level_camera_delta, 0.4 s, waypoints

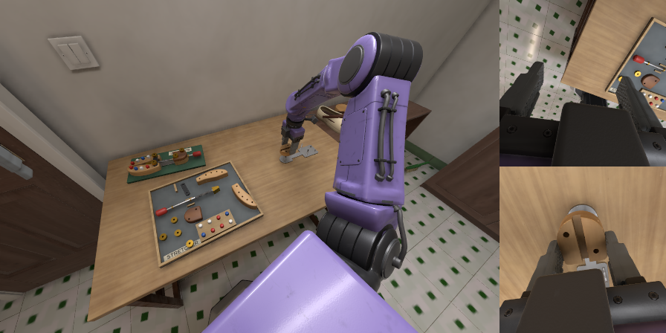R 179 517 571, 0 100 0, -41 0 91, 55. L -533 281 198, 0 100 0, 78 0 63, 94. Base. Head -39 49. Camera 598, 0 75 66, 100 0 0

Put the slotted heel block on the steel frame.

R505506502500500500490 L500500500 B500500500 E500500
